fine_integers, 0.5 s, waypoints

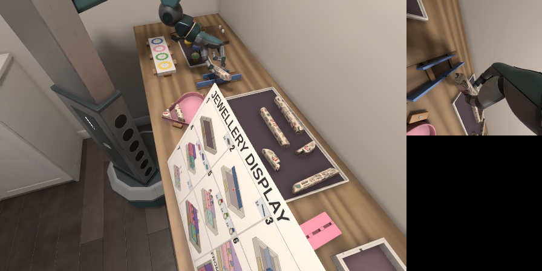R 190 -422 962, -31 -48 -83, 82 -57 3, 8, tips 15 32 124, 15 65 125, 7 45 63. Base. Camera -379 -699 1396, 51 31 -80, 50 -87 -2
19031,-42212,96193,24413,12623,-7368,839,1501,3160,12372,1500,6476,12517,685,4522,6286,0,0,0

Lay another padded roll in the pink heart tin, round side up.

4363,-39633,92601,27006,8208,-8005,0,1550,3961,12167,1636,5645,12290,684,4535,6296,-3,0,-2
